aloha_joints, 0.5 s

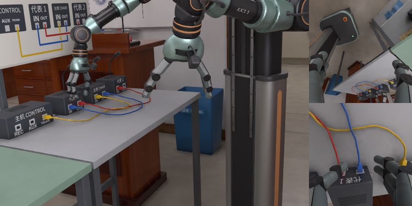R joints -22 48 81 52 -55 -37, 309 -538 873, 12 0 -99, 87 49 10, 54, tips 0 -36 146, 12 35 147, -12 35 147. L joints -14 1 120 24 -108 165, 316 156 999, -7 -36 -93, 93 -36 7, 126, tips 0 75 145, 12 -74 147, -12 -74 147. Torso joints 932. Base. Camera 792 827 1194, -50 -82 -26, -84 53 -6
[-0.251, 0.022, 2.088, 0.414, -1.885, 2.882, 1.00, 0.000, 0.075, 0.145, 0.012, -0.074, 0.147, -0.012, -0.074, 0.147, -0.392, 0.843, 1.414, 0.913, -0.955, -0.649, 0.43, 0.000, -0.036, 0.146, 0.012, 0.035, 0.147, -0.012, 0.035, 0.147, 0.932, 0.000, 0.000, 0.000]

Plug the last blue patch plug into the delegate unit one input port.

[-0.251, 0.020, 2.088, 0.411, -1.886, 2.882, 1.00, 0.000, 0.075, 0.145, 0.012, -0.074, 0.147, -0.012, -0.074, 0.147, -0.687, 1.059, 1.919, 0.803, -1.068, -0.138, 0.44, 0.000, -0.037, 0.146, 0.012, 0.035, 0.147, -0.012, 0.036, 0.146, 0.932, 0.000, 0.000, 0.000]
